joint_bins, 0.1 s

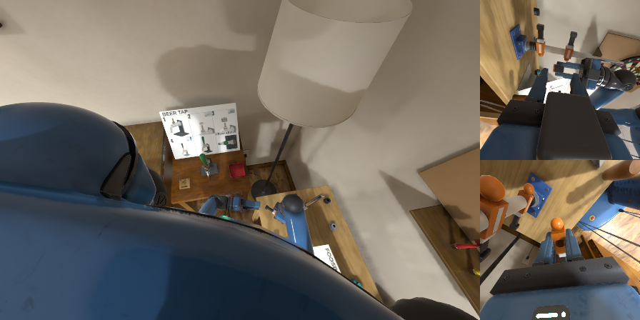R joints -29 -16 112 0 -97 -51, 305 -93 169, 0 -1 -100, -98 18 0, 23. L joints 8 -17 68 97 -81 -39, 302 25 165, 32 -95 0, 0 0 100, 46. Torso joints 788. Base. Camera 91 28 996, 44 20 -87, 41 -91 0

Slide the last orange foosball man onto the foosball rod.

128 128 128 128 128 128 0 128 128 128 128 128 128 126 128 128 128 128
